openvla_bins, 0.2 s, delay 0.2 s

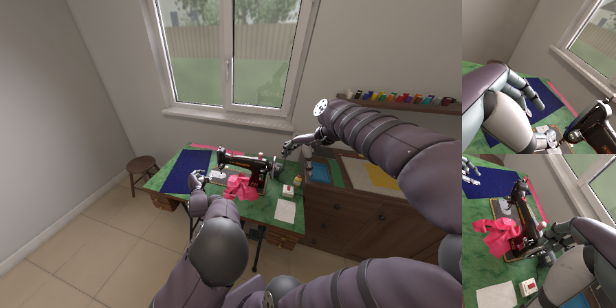R 262 40 616, 0 81 58, -45 -52 72, 114, tips 15 -24 137, 21 109 141, 4 109 141, -13 110 136, -28 111 118. L -129 105 824, 41 -21 89, 88 34 -32, 18, tips 15 -17 140, 15 -66 140, 7 -35 80, -9 -32 70, -22 -32 63. Camera 757, 0 -81 -59

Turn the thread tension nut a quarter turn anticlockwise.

128 128 128 128 128 128 255 128 128 128 128 128 128 128 128 128 128 128 128 128 128 128 140 128 153 149 129 109 41 128 128 128 128 128 128 128 128 128 128 128 128 128 128 128
